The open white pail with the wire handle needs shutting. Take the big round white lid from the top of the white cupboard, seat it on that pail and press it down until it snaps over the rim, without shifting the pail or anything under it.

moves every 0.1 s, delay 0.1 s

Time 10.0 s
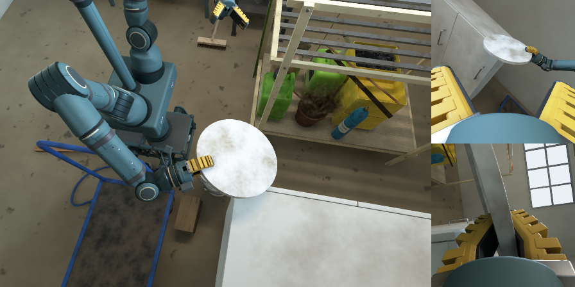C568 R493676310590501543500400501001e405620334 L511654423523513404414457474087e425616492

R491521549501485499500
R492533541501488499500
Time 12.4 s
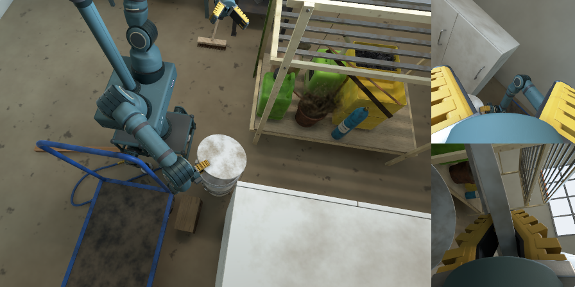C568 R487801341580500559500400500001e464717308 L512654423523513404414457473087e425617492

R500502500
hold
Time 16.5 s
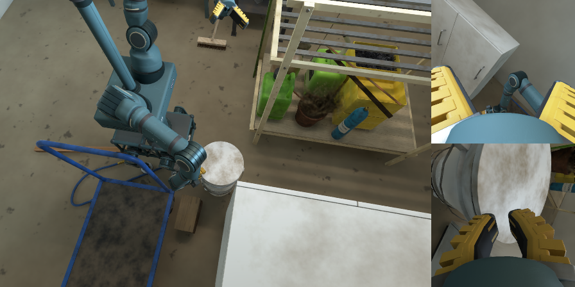C568 R479826337554572544556430546012e476711321 L511654423523513404414457474087e425617492

R540507530498491502491
R539508529498491502500
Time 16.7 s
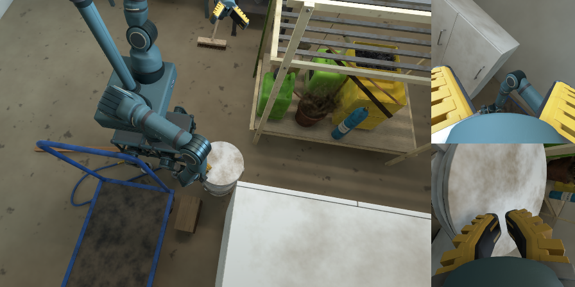C568 R488827344550573546553432550005e480709328 L512654423523513404414457474087e425617492

R535509526498492502500
R527512521499495501500
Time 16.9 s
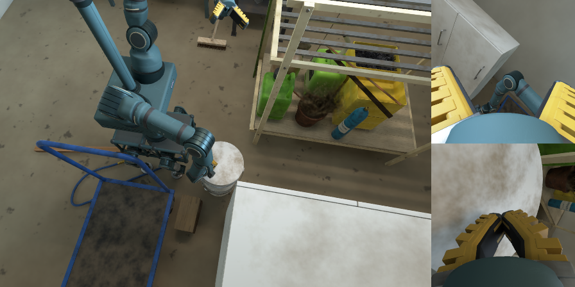C568 R496829350545575548551434555000e483709334 L512654423523513404414457474087e425617492

R520514515500497501500
R513512509
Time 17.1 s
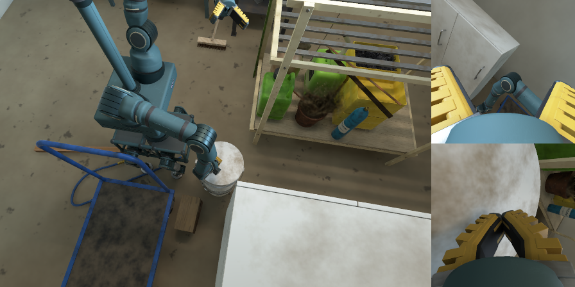C568 R502832354543575550549434557000e485711339 L512654423523513404414457473087e425617492

R509510506
hold
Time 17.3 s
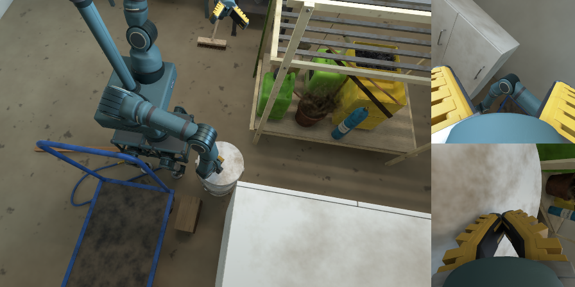C568 R505835356542575550549434557000e486713341 L512654423523513404414457473087e425617492

R500502500
hold
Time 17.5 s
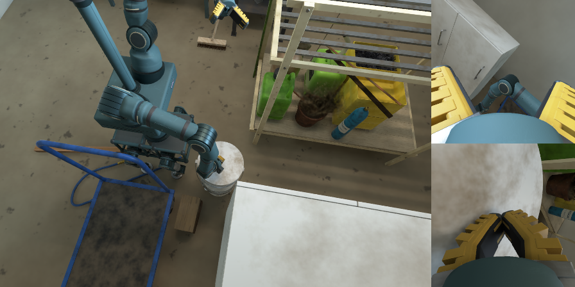C568 R505836357542576550549434557000e486715341 L511654423523513404414457473087e425617492

hold
R499501499
R498501498
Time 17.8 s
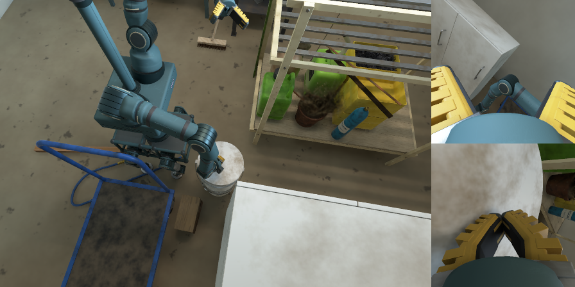C568 R505836357542576550549434557000e486715341 L511654423523513404414457474087e425617492

R497501497
R497502496
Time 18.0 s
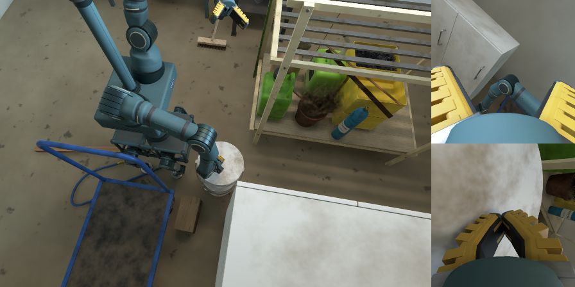C568 R505836357543575550549434557000e486715341 L511654423523513404414457474087e425617492

R497502496
R497502497
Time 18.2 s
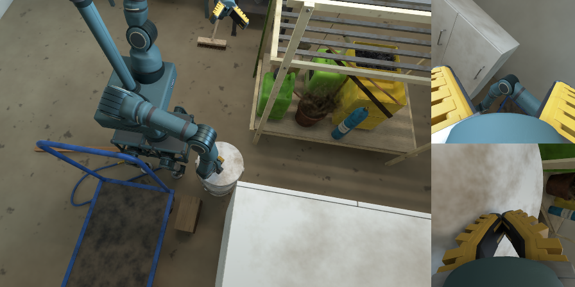C568 R504836356543575550549434557000e486715341 L511654423523513404414457474087e425617492

R498501498
hold
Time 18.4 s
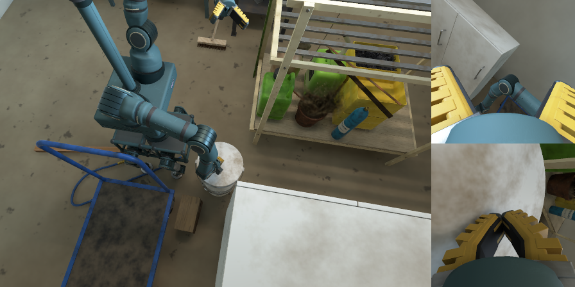C568 R504836355542576550549434557000e485715340 L512654423523513404414457474087e425617492

hold
hold
R500502500
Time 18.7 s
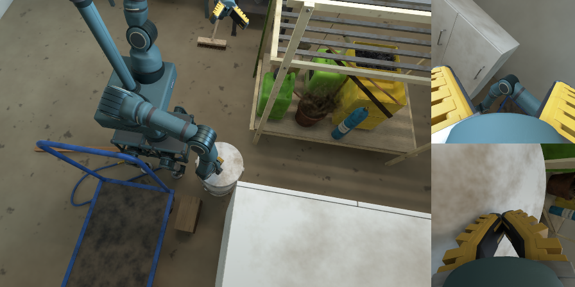C568 R504836355542576550549434557000e485715340 L511654423523513404414457474087e425617492

R500504500
R499504500
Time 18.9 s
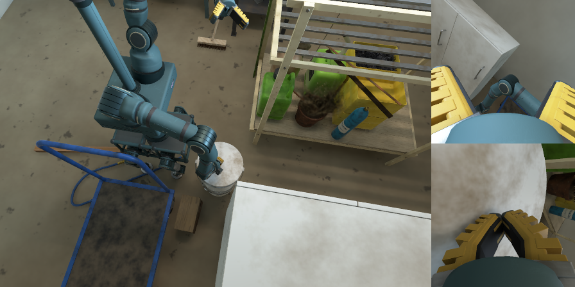C568 R504837355542576550549434557000e485716340 L511654423523513404414457474087e425617492

hold
R498501499
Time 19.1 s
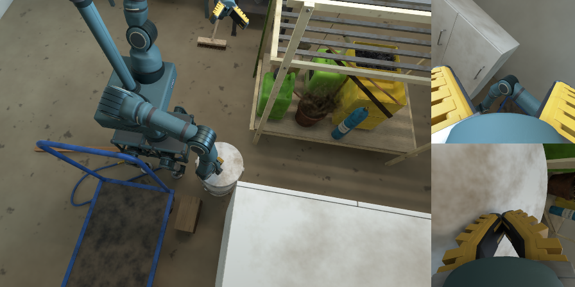C568 R504837355543575550549434557000e485716340 L511654423523513404414457474087e425617492

R497501498
hold
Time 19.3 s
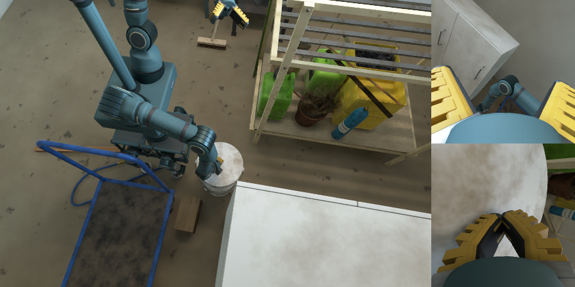C568 R503837355543575550549434557000e485716340 L511654423523513404414457474087e425617492

hold
R499502500
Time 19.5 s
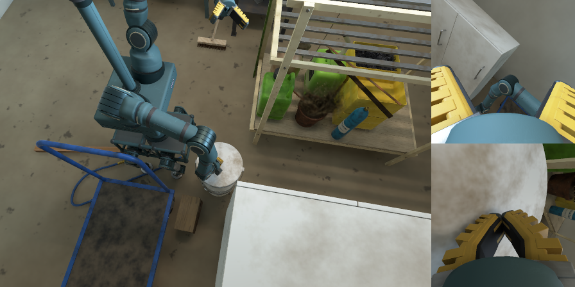C568 R503837355543575550549434557000e485716340 L511654423523513404414457474087e425617492

R499506500
R499510500
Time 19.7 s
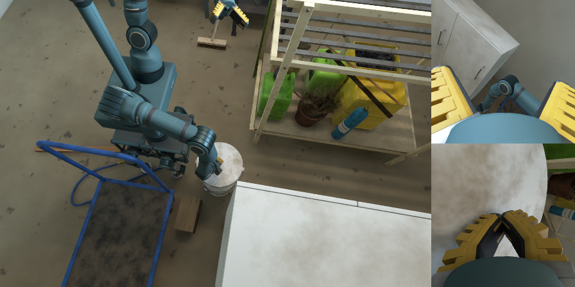C568 R503837355543575550549434557000e485716340 L511654423523513404414457474087e425617492

R499512500
R499513500
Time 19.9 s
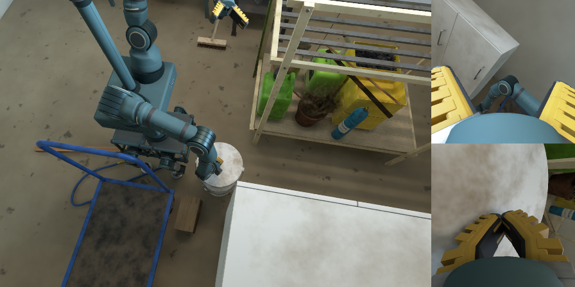C568 R503838355543575550549434557000e485717340 L511654424523513404414457474087e425616492

R498513500
R498513500
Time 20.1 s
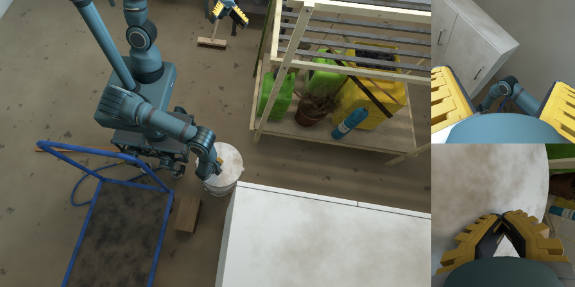C568 R503838355543575550549434557000e485718340 L511654424523513404414457474087e425616492

R498514500
hold
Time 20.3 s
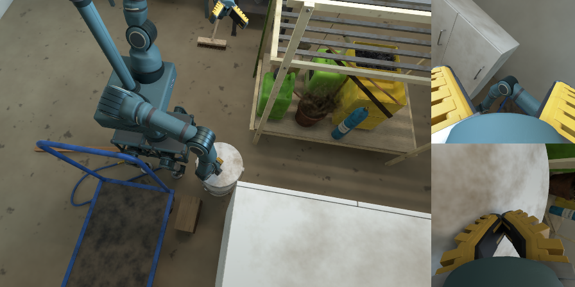C568 R503838355543575550549434557000e485718340 L511654424523513404414457474087e425616492

R498514500
hold
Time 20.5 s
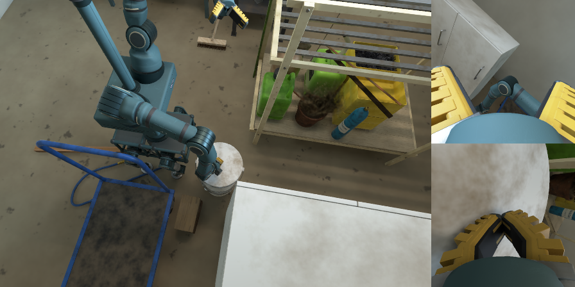C568 R503838355543575550549434557000e485718340 L511654424523513404414457474087e425616492

hold
R500497500500500501510
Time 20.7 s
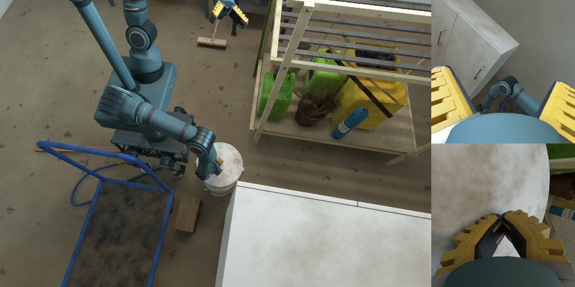C568 R503839355543575550549434557000e485718340 L511654424523513404414457474087e425617492

R498490500500500501513
R497477499
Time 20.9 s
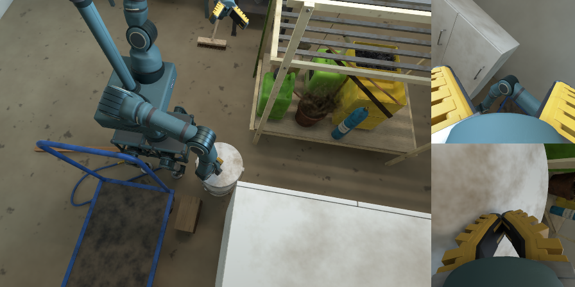C568 R503837355542576550549435557000e485717340 L512654423523513404414457473087e425617492

R495461497500500499534
R490455492
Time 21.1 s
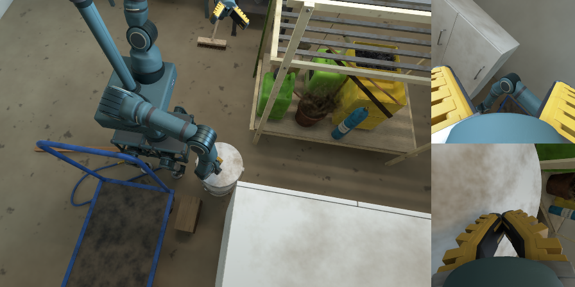C568 R502831354543576550549435557001e485713339 L511654423523513404414457474087e425617492

R484460488500500500540
R481465486500500500522e495467492
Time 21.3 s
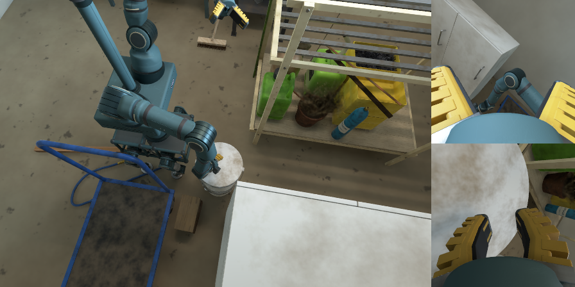C568 R499821352543576549549435557044e485703338 L512654423523513404414457474087e425617492

R481468486501500500526e494471493
R481469486
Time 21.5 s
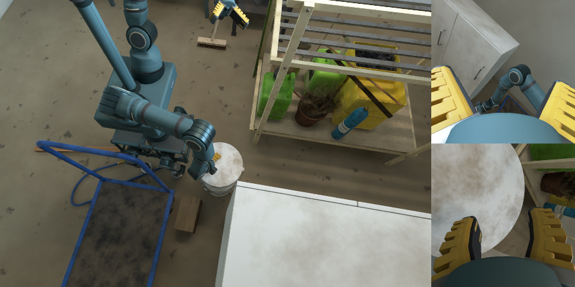C568 R494812348543575549549434557072e483692335 L511654423523513404414457474087e425617492

R481470486500500500514
R484476488
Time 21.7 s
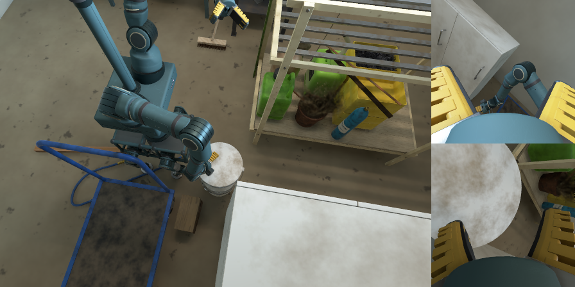C568 R490805345543576549549434557087e481686333 L512654423523513404414457474087e425617492

R489484492
R494492496
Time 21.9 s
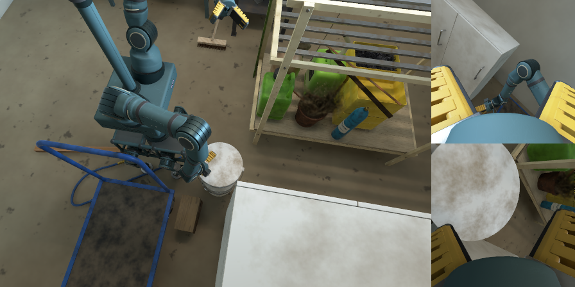C568 R488802344543576549549434557087e480684332 L511654423523513404414457474087e425617492

hold
R500500500
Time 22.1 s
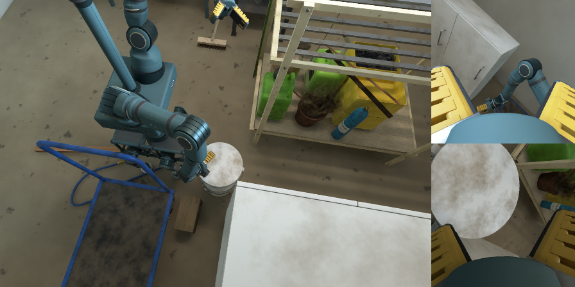C568 R487801343543576549549434557087e480682331 L512654423523513404414457474087e425617492

hold
hold
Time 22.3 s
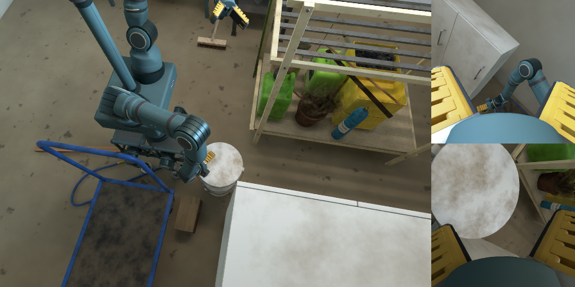C568 R487801343543575549549434557087e479681331 L511654423523513404414457474087e425617492

hold
hold
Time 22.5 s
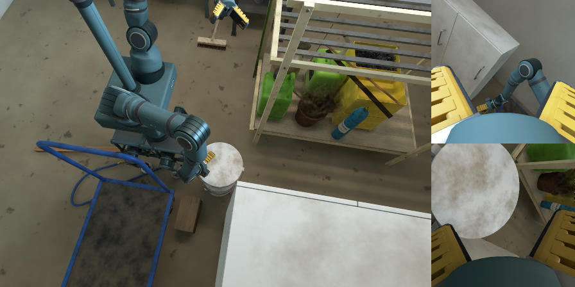C568 R487801343543575549549434557087e479681331 L511654423523513404414457474087e425617492

hold
hold
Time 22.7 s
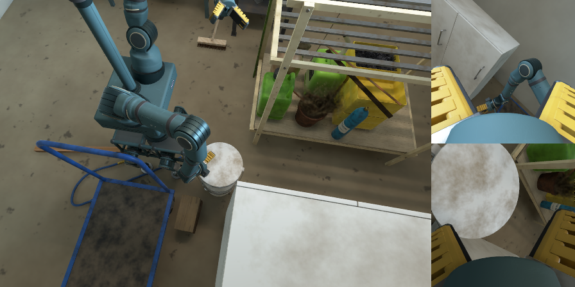C568 R487801343543575549549434557087e479681331 L511654423523513404414457474087e425617492

done
